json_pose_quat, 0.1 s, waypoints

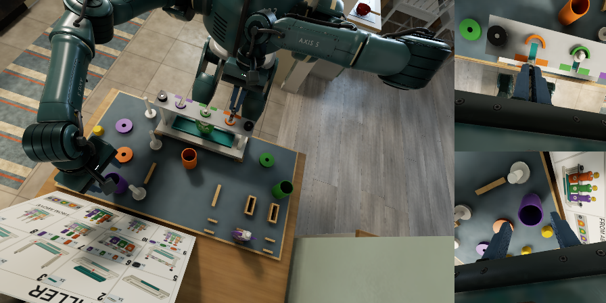R 626 -200 872, -2 0 -100, 98 -18 -2, 62. L 335 53 928, 35 -1 -94, -1 -100 0, 6. Base. Camera 702 63 1416, -41 2 -91, -28 95 14
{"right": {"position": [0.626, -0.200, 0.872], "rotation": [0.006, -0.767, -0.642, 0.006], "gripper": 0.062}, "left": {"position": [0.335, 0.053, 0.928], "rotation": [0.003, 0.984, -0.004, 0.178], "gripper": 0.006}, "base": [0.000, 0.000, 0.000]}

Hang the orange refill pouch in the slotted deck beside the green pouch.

{"right": {"position": [0.626, -0.199, 0.872], "rotation": [0.005, -0.770, -0.638, 0.003]}, "left": {"position": [0.346, 0.053, 0.928], "rotation": [0.003, 0.984, -0.001, 0.176], "gripper": 0.000}}
